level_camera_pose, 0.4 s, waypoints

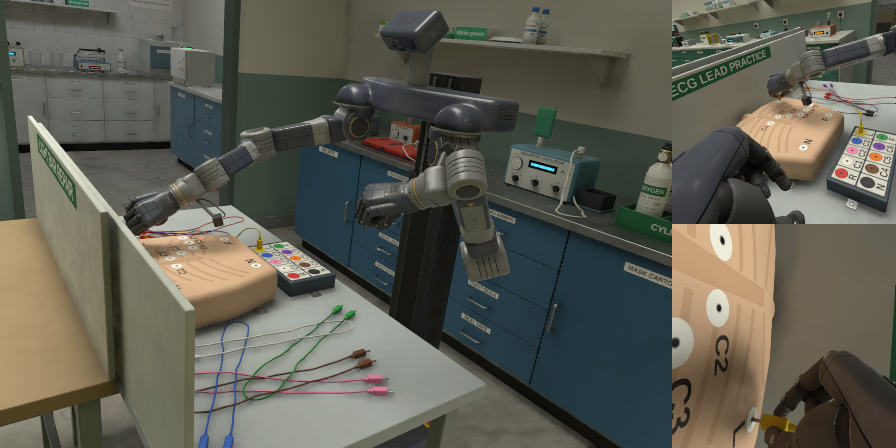R -444 473 1157, -72 67 18, -30 -6 -95, 1, tips 17 35 124, 16 58 125, 6 45 62, -10 43 56, -22 42 51. L 107 332 996, -14 85 51, 97 21 -8, 11, tips 15 -28 124, 15 -65 125, 6 -44 74, -10 -40 66, -21 -39 60. Base. Camera 590, 3 33 94, 100 -10 0
R389618539428567518470494405001t500500500i500500500m500500500r500500500l500500500 L527583499486585551597521492011t500500500i500500500m500500500r500500500l500500500 B500500500

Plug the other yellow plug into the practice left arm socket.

R389620539428567517470491405000t504524490i504477489l501499501 Li499500500m500500499r500500499
